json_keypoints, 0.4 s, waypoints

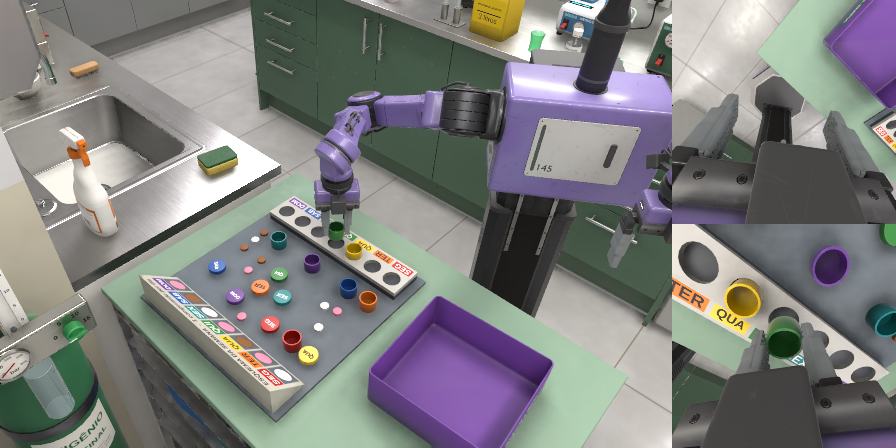R 249 -496 971, -1 0 -100, 27 -96 0, 37. L 487 44 1206, 0 0 -100, 0 -100 0, 94. Base. Camera 1192 -340 1845, -73 -12 -67, -17 98 1
{"right": {"points": [249.3, -495.7, 1091.1, 241.0, -468.4, 971.1, 256.2, -523.3, 971.1]}, "left": {"points": [486.9, 44.4, 1325.8, 487.0, -12.6, 1205.8, 487.0, 101.4, 1205.8]}, "base": [0.0, 0.0, 0.000]}

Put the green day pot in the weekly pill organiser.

{"right": {"points": [247.8, -495.8, 1064.8, 240.0, -470.4, 944.8, 254.2, -521.2, 944.8]}, "base": [0.2, 0.0, 0.000]}
